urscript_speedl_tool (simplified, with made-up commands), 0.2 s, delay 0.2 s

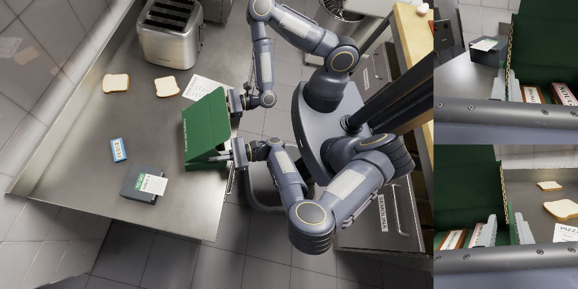R 26 675 472, -98 14 -11, -11 0 99, 28. L 35 679 258, -98 14 -11, -12 0 99, 2. Base. Camera 783, 7 91 41, 100 -7 0

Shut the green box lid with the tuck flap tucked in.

right: speedl(in_tool([0.097, -0.081, -0.126, 0.37, -0.42, -0.74]), a=5)
right: rq_move(116)
left: speedl(in_tool([0.001, 0.002, -0.001, 0.00, 0.00, 0.00]), a=5)
left: rq_move(255)
set_base([0.000, 0.000, 0.00])
